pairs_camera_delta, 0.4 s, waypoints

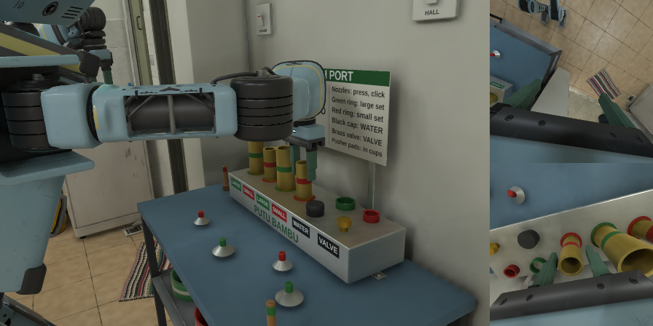R 142 22 931, 7 95 29, -45 -23 86, 52. L -441 -224 1187, 6 95 31, -66 -19 73, 110. Base. Camera 463, -7 -95 -30

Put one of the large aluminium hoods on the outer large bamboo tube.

R: position x=-8 y=-29 z=-13 rotation rx=+0.1 ry=+0.0 rz=+0.0 | L: position x=+0 y=+0 z=+0 | base forward=+0 left=+0 turn_left=+0.0
